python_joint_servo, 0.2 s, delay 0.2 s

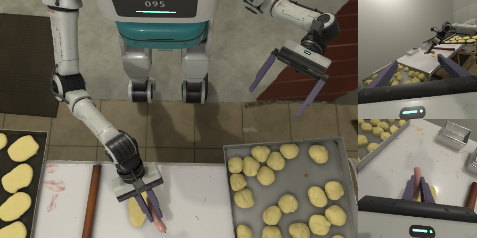R joints 47 8 -42 86 -158 71 21, 660 -4 876, 67 30 -68, 41 -91 0, 17. L joints -27 14 60 136 110 -73 120, 344 321 1020, 81 -58 -7, -58 -80 -18, 128. Torso joints 315. Camera 575 64 1766, -23 0 -97, -2 100 0
right.servo_j([0.820, 0.147, -0.738, 1.498, -2.758, 1.239, 0.359])
right.gripper.move(0.017)
left.servo_j([-0.469, 0.249, 1.047, 2.379, 1.925, -1.276, 2.095])
left.gripper.move(0.128)
torso.move(0.315)

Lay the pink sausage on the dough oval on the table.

right.servo_j([0.915, 0.264, -0.984, 1.615, -2.862, 1.387, 0.874])
right.gripper.move(0.016)
